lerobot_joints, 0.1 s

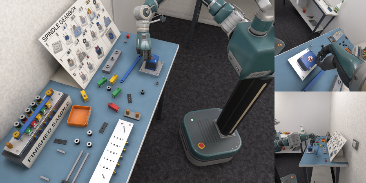R joints 124 50 -127 96 -37 57 120, 516 -140 106, -2 -1 -100, 10 99 -1, 6, tips 16 37 124, 24 59 125, 5 58 124, -10 43 56, -22 42 51. Torso joints 602. Base. Camera 713 699 915, -11 -60 -79, -99 17 0
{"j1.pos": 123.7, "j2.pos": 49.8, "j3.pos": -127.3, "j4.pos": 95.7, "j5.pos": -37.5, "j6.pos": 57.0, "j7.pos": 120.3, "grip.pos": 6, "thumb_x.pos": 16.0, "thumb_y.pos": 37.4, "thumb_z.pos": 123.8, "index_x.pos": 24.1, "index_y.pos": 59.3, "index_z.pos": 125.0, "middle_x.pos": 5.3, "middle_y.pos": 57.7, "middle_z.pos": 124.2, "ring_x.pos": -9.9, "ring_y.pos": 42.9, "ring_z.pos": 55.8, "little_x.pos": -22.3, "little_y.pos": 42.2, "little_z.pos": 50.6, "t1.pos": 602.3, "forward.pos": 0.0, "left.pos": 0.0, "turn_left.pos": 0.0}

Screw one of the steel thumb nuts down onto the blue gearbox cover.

{"j1.pos": 134.4, "j2.pos": 50.9, "j3.pos": -138.7, "j4.pos": 106.5, "j5.pos": -47.6, "j6.pos": 39.2, "j7.pos": 149.5, "grip.pos": 0, "thumb_x.pos": 16.0, "thumb_y.pos": 42.4, "thumb_z.pos": 121.8, "index_x.pos": 23.1, "index_y.pos": 55.3, "index_z.pos": 124.0, "middle_x.pos": 5.3, "middle_y.pos": 53.7, "middle_z.pos": 123.2, "ring_x.pos": -9.9, "ring_y.pos": 43.0, "ring_z.pos": 55.7, "little_x.pos": -22.0, "little_y.pos": 42.2, "little_z.pos": 50.5, "t1.pos": 602.3, "forward.pos": -0.1, "left.pos": 0.0, "turn_left.pos": 0.0}
